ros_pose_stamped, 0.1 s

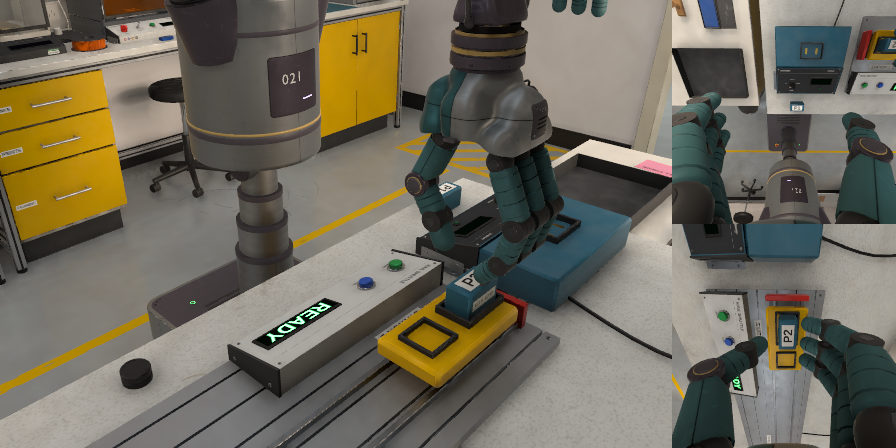R 880 -330 157, 3 0 -100, 100 2 3, 56, tips 0 -43 231, 37 41 235, 0 41 235, -37 41 235. L 751 55 396, 0 0 -100, 0 -100 0, 202, tips 0 120 232, 37 -117 234, 0 -117 234, -37 -117 234. Camera 1235 -946 558, -62 63 -47, 72 70 -1
right_pose: {position: {x: 0.8799, y: -0.3305, z: 0.1566}, orientation: {x: 0.701, y: 0.713, z: 0.011, w: 0.011}}
right_gripper: {position: 0.0556}
right_thumb: {thumb_x: 0.0000, thumb_y: -0.0432, thumb_z: 0.2315}
right_index: {index_x: 0.0368, index_y: 0.0408, index_z: 0.2346}
right_middle: {middle_x: 0.0000, middle_y: 0.0407, middle_z: 0.2347}
right_ring: {ring_x: -0.0368, ring_y: 0.0406, ring_z: 0.2347}
left_pose: {position: {x: 0.7511, y: 0.0549, z: 0.3963}, orientation: {x: -1.000, y: 0.000, z: 0.002, w: 0.001}}
left_gripper: {position: 0.2017}
left_thumb: {thumb_x: 0.0000, thumb_y: 0.1196, thumb_z: 0.2318}
left_index: {index_x: 0.0368, index_y: -0.1169, index_z: 0.2345}
left_middle: {middle_x: 0.0000, middle_y: -0.1169, middle_z: 0.2345}
left_ring: {ring_x: -0.0368, ring_y: -0.1169, ring_z: 0.2345}

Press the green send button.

right_pose: {position: {x: 0.8503, y: -0.3240, z: 0.1646}, orientation: {x: 0.704, y: 0.709, z: 0.029, w: 0.030}}
right_gripper: {position: 0.0557}
right_thumb: {thumb_x: 0.0000, thumb_y: -0.0434, thumb_z: 0.2314}
right_index: {index_x: 0.0369, index_y: 0.0409, index_z: 0.2345}
right_middle: {middle_x: 0.0000, middle_y: 0.0402, middle_z: 0.2346}
right_ring: {ring_x: -0.0369, ring_y: 0.0408, ring_z: 0.2346}
left_pose: {position: {x: 0.7504, y: 0.0553, z: 0.3966}, orientation: {x: -1.000, y: 0.000, z: 0.000, w: 0.000}}
